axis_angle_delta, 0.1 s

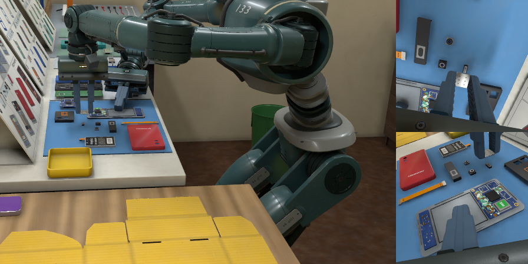R 409 -6 18, 26 86 -43, 96 -28 1, 0. L 495 82 41, -1 -1 -100, 100 0 -1, 17. Base. Camera 507 1454 487, -19 -92 -34, -98 19 5

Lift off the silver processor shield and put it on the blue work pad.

right position: 0.0 -0.2 -1.4; rotation: -0.85 0.53 -0.01 2.4
left position: 1.7 3.4 -1.4; rotation: 0.57 0.82 -0.01 0.3; gripper: 0.9
base: 0.0 0.0 0.0
